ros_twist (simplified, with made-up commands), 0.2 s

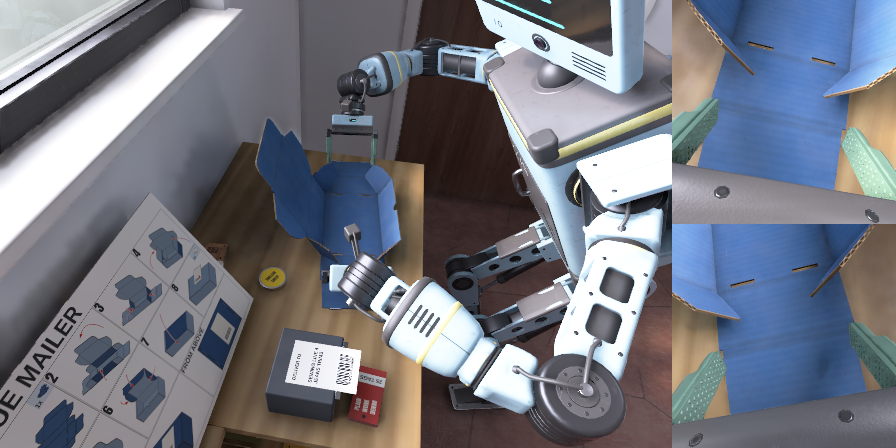R 500 -203 42, 0 65 -76, 100 -1 -1, 110. L 501 208 43, 0 -65 -76, -100 0 -1, 110. Base. Camera 569 749 719, -3 -72 -70, -100 0 4

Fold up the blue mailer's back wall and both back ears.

right_twist: {linear: {x: -0.004, y: 0.108, z: -0.030}, angular: {x: 0.00, y: 0.00, z: 0.00}}
right_gripper: {position: 0.098}
left_twist: {linear: {x: 0.009, y: -0.099, z: -0.029}, angular: {x: 0.00, y: 0.00, z: -0.04}}
left_gripper: {position: 0.098}
cmd_vel: {linear: {x: 0.000, y: 0.000}, angular: {z: 0.00}}
